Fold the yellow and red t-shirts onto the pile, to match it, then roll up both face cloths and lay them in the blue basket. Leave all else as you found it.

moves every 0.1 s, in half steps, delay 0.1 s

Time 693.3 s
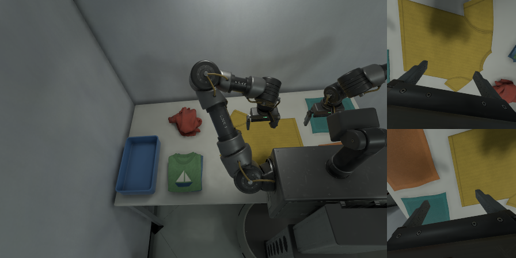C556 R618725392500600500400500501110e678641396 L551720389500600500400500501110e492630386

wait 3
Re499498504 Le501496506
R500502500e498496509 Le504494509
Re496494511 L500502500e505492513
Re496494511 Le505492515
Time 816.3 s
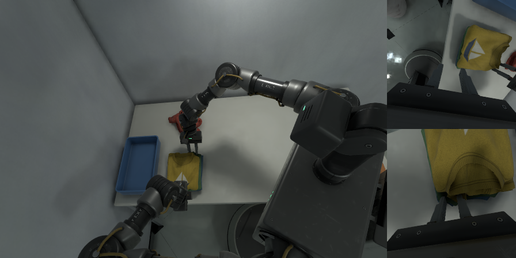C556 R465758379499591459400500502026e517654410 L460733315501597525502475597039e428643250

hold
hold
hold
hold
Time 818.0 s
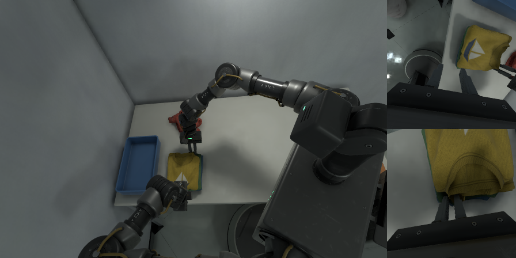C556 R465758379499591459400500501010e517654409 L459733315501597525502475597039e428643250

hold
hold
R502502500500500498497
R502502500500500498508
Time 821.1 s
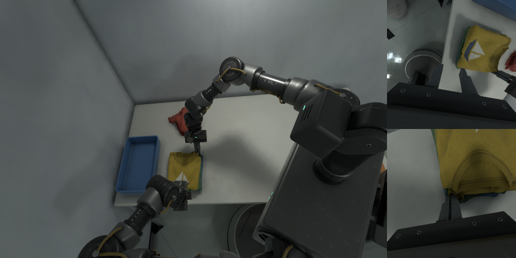C556 R472757380499592460400500502002e522653415 L459733315501597525502475597039e428642250

R520504500
R515502501
hold
hold
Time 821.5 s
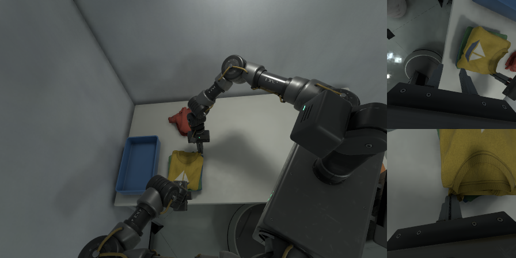C556 R475758380499592460400500502002e524653418 L459733315501597525502475597039e428643250

hold
hold
L483500524505502493493
L468500550507506486486
L457500566510506481500
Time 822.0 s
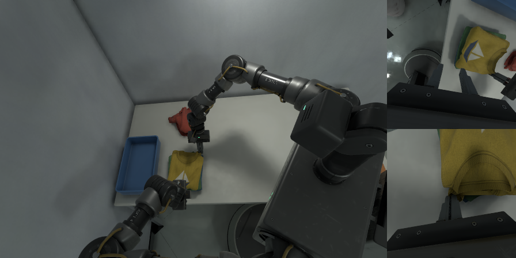C556 R475758380499592460400500502002e524653418 L458733317503596527502473596039e428643250

L461502567510508480485
L463504567512506479500
L469504566510506481493
L473504565510506481500
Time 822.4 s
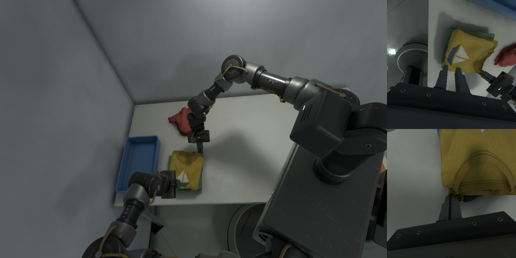C556 R475758380499592460400500502002e524653418 L450733331518593532502467594011e428647250

L477504566510508481496
L483506565512506481500
L487506566511506483500
L489512566508504488500
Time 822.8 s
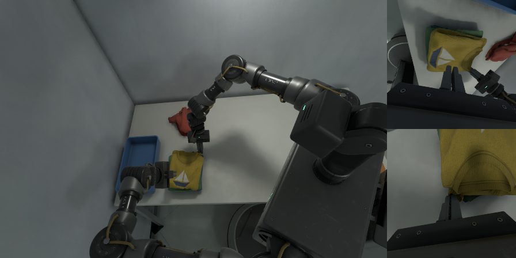C556 R475758380499592460400500502002e524653418 L445734344532587538502460591004e429651258

L491518565
L494526567
L496532566
L496540566
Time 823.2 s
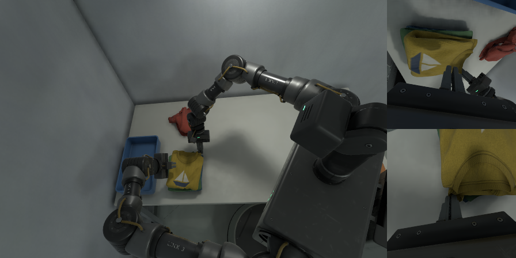C556 R475758380499592460400500502002e524653418 L444738357536585539502458591004e432655270

L495544564
L498550566
L497548564
L501532543
